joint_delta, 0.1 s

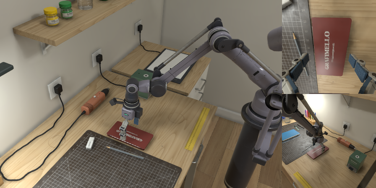R joints -27 53 136 3 88 26, 489 260 33, 0 6 -100, 1 -100 -6, 106. Camera 73 1006 888, 35 -71 -60, -88 -47 3

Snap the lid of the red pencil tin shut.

R501521520500500499500
